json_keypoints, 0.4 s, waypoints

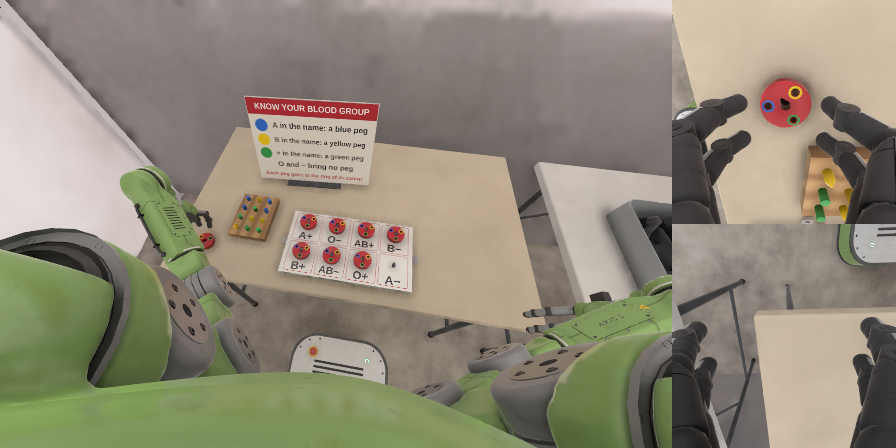R 270 -527 110, 0 0 -100, 1 100 0, 126, tips 18 -74 147, 18 74 147, -18 74 147, -18 -74 147. L 390 506 59, 0 0 -100, 100 -1 0, 62, tips 19 39 147, 18 -39 146, -18 -39 146, -18 39 146. Base. Camera 97 11 765, 49 8 -87, 16 -99 0
{"right": {"points": [270.2, -526.8, 229.7, 269.8, -599.6, 109.5, 270.5, -453.5, 109.9], "thumb": [18.4, -73.8, 146.7], "index": [18.4, 73.7, 146.7], "middle": [-18.4, 73.7, 146.7], "ring": [-18.4, -73.7, 146.7]}, "left": {"points": [389.9, 506.6, 178.9, 431.5, 506.3, 59.1, 349.4, 506.7, 58.8], "thumb": [18.6, 38.9, 146.7], "index": [18.4, -39.2, 146.5], "middle": [-18.4, -38.9, 146.3], "ring": [-18.4, 38.8, 146.2]}, "base": [0.0, 0.0, 0.000]}

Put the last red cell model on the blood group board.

{"right": {"points": [270.2, -526.9, 229.7, 269.9, -599.5, 109.5, 270.6, -453.4, 110.0]}, "left": {"points": [392.2, 506.8, 137.6, 433.7, 506.5, 17.7, 351.7, 507.0, 17.4], "index": [18.4, -39.4, 146.5], "middle": [-18.4, -38.7, 146.3], "ring": [-18.4, 38.6, 146.2]}}
